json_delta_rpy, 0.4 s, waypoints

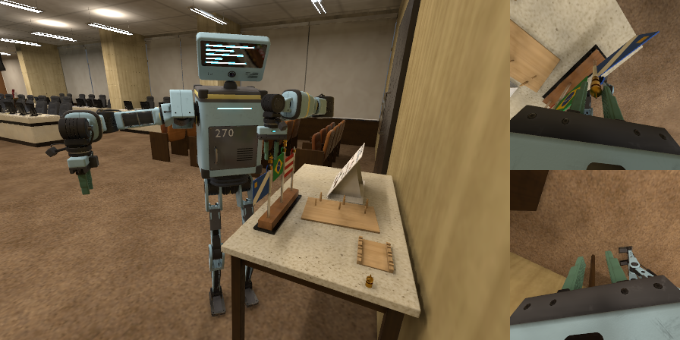R 356 -599 239, 0 0 -100, -100 -4 0, 38. L 416 66 323, 1 0 -100, -16 -99 0, 27. Base. Camera 1283 -308 568, -90 32 -31, 33 94 2

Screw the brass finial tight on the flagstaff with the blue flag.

{"right": {"position": {"x": 0.2, "y": 0.2, "z": 0.1}}, "left": {"position": {"x": -0.1, "y": 0.0, "z": 1.0}, "grip": 0.17}, "base": {"forward": -0.1, "left": 0.1, "turn_left": 0.0}}
